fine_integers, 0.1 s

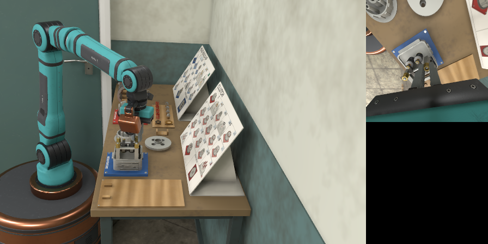R 412 -504 118, 0 0 -100, 91 -42 0, 13. Camera 266 -1710 776, 23 87 -44, 97 -22 7
41202,-50387,11821,26412,16959,0,1309

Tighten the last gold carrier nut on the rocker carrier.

41320,-50163,11786,30310,8381,91,0
